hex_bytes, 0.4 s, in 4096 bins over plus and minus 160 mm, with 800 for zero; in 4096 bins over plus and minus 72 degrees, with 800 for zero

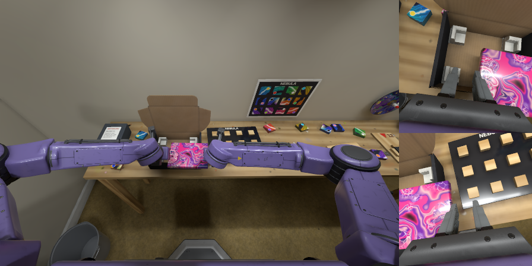R 65 596 367, 2 87 50, 100 -1 -3, 32. L -164 596 374, 1 87 49, 100 0 -2, 33. Base. Head 0 50. Camera 679, 0 77 64, 100 0 0

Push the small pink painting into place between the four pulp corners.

91F6B88448027FD7F4A109026B683A80280B7EEA3F800800800800800
